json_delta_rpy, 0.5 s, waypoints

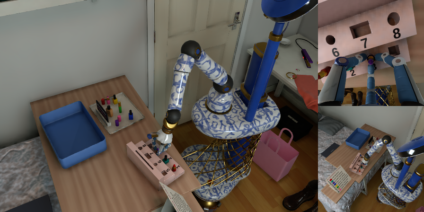R 487 175 51, 30 4 -95, -41 -90 -17, 24, tips 0 -20 146, 17 10 146, -17 10 146. Base. Camera 796 1110 1326, -22 -69 -69, -95 30 2

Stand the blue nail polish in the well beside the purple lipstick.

{"arm": {"position": {"x": 5.3, "y": -35.1, "z": 56.6}, "rotation": {"roll": 0.4, "pitch": -4.4, "yaw": 0.4}, "grip": 0.23, "thumb": {"thumb_x": 0.0, "thumb_y": -4.1, "thumb_z": 0.0}, "index": {"index_x": 3.0, "index_y": 2.0, "index_z": 0.0}, "middle": {"middle_x": -4.1, "middle_y": 2.0, "middle_z": 0.0}}, "base": {"forward": 0.0, "left": 0.1, "turn_left": 0.0}}
